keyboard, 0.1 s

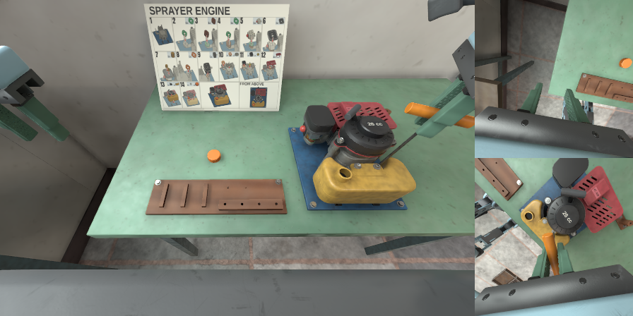R 294 189 200, 0 100 1, 44 -1 90, 15. L -320 209 202, -1 100 0, 100 1 0, 44. Base. Head 0 54. Camera 397, 0 81 58, 100 0 0

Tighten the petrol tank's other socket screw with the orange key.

R> x15
